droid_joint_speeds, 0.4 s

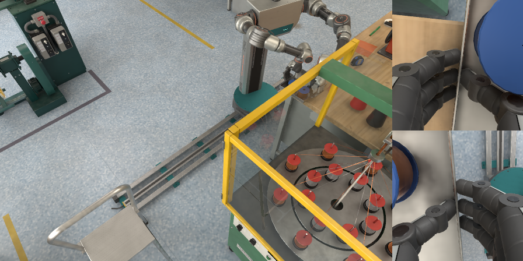R joints 111 18 -121 96 -73 78 52, 487 -109 906, -4 -23 -97, -95 -28 11, 0, tips 0 -9 144, 23 6 146, 0 6 146, -23 6 146. L joints 98 3 -111 53 -71 65 -115, 677 -50 906, 16 -16 -97, -94 -32 -10, 0, tips 0 10 144, 23 -5 146, 0 -5 146, -23 -5 146. Torso joints 634. Base. Camera 1645 -1191 2277, -58 19 -79, 38 92 -5

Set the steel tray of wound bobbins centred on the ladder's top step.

[0.01, 0.00, 0.00, -0.01, 0.01, 0.01, -0.01, 1.00, 0.000, 0.000, 0.000, 0.000, 0.000, 0.000, 0.000, 0.000, 0.000, 0.000, 0.000, 0.000, 0.01, 0.00, 0.01, -0.01, 0.01, 0.01, -0.01, 1.00, 0.000, 0.000, 0.000, 0.000, 0.000, 0.000, 0.000, 0.000, 0.000, 0.000, 0.000, 0.000, 0.090, 0.000, 0.000, 0.000]
